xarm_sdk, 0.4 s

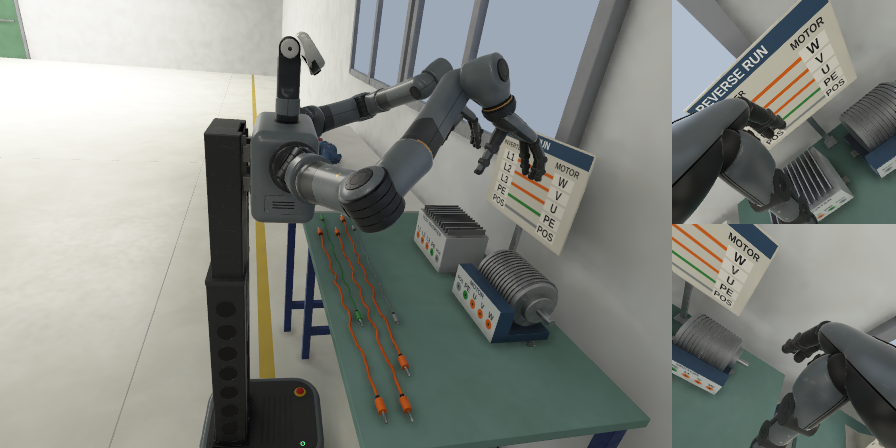R 528 -300 533, 0 0 -100, 100 0 0, 96, tips 17 -13 122, 29 106 123, 6 107 125, -18 107 121. L 587 81 496, 0 0 -100, -100 0 0, 96, tips 17 13 122, 29 -106 123, 6 -107 125, -18 -107 121. Base. Camera 27 -1107 784, 15 89 -43, 99 -12 9
right.set_servo_cartesian([527.8, -300.0, 533.0, -180.0, 0.0, 90.0])
right.set_gripper_position(850)
right.move_thumb(16.8, -12.7, 121.9)
right.move_index(29.1, 106.0, 123.5)
right.move_middle(5.6, 107.0, 124.6)
right.move_ring(-18.0, 106.8, 121.1)
left.set_servo_cartesian([587.3, 81.2, 496.4, 180.0, 0.0, -90.0])
left.set_gripper_position(850)
left.move_thumb(16.9, 12.7, 122.0)
left.move_index(29.1, -106.0, 123.5)
left.move_middle(5.6, -106.9, 124.6)
left.move_ring(-18.0, -107.0, 121.0)
base.move(0.0, 0.0, 0.0)

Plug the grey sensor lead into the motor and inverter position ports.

left.set_servo_cartesian([587.4, 81.3, 496.4, 180.0, 0.0, -90.0])
left.set_gripper_position(807)
left.move_middle(5.6, -72.9, 117.6)
left.move_ring(-16.0, -84.0, 120.0)
